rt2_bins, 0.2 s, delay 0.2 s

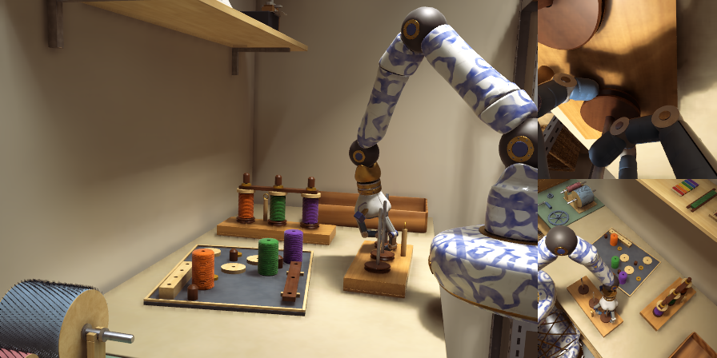R 351 -277 822, -18 -17 -97, 71 -70 -1, 50, tips 0 -37 139, -18 -10 99, -35 21 148. Base. Camera 258 1121 1189, 27 -95 -14, -96 -27 2

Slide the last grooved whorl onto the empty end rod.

0 128 128 128 128 128 128 139 128 114 131 128 128 128 117 135 129 128 128 128
